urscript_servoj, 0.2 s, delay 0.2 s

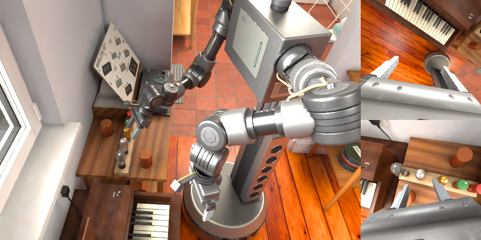R joints 18 -1 -36 89 21 -77 9, 571 -69 923, 49 6 -87, 12 -99 0, 58. L joints -43 130 24 114 -54 16 142, 450 445 1169, 0 0 -100, 0 -100 0, 110. Torso joints 923. Base. Camera 670 821 1941, -24 -65 -73, -96 28 6
servoj([0.3085, -0.0105, -0.6268, 1.5576, 0.3624, -1.3442, 0.1528]) # right
rq_move(120) # right
servoj([-0.7571, 2.2745, 0.4153, 1.9844, -0.9508, 0.2713, 2.4783]) # left
rq_move(0) # left
set_torso([0.923])
set_base([0.000, 0.000, 0.0000])

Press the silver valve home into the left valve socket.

servoj([0.3725, -0.1161, -0.4788, 1.2435, 0.2464, -1.2025, 0.1318]) # right
rq_move(131) # right
servoj([-0.7566, 2.2747, 0.4155, 1.9854, -0.9510, 0.2710, 2.4793]) # left
set_base([0.000, 0.000, 0.0002])
